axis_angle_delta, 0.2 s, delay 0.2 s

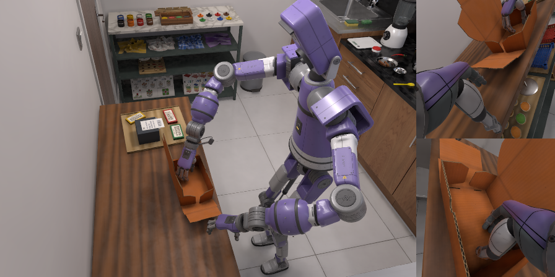R 519 -42 859, -4 -5 -100, 62 78 -6, 40, tips 15 20 124, 21 75 125, 4 75 125, -13 75 121. L 438 314 897, 6 -4 -100, -81 58 -8, 89, tips 15 6 125, 21 -96 127, 4 -99 126, -12 -98 121. Base. Camera 668 978 2030, -17 -72 -67, -98 20 2

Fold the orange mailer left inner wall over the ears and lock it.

right position: -0.2 -0.1 -0.9; rotation: -0.76 0.65 0.00 1.4; gripper: 4.8; thumb: 0.0 0.0 0.0; index: 0.1 1.2 0.1; middle: -0.1 0.3 0.1; ring: 0.0 0.0 0.0
left position: 0.4 -2.9 -1.5; rotation: -0.48 -0.38 0.79 1.0; gripper: 7.5; thumb: 0.0 -0.9 0.0; index: 0.1 0.5 -0.1; middle: 0.0 0.8 0.0; ring: 0.0 0.6 0.0
base: 0.0 0.0 0.0
